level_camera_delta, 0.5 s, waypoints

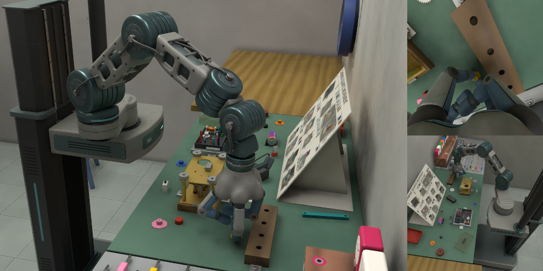R 83 597 850, 0 100 0, -2 0 -100, 8, tips 0 -13 157, -23 0 98, 0 14 157, -21 0 124. Base. Camera 617, 1 40 92, 100 -2 0

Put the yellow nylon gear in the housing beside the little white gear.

R513409666501468500492t500502499i500500500m500497499r500500500 B500500500
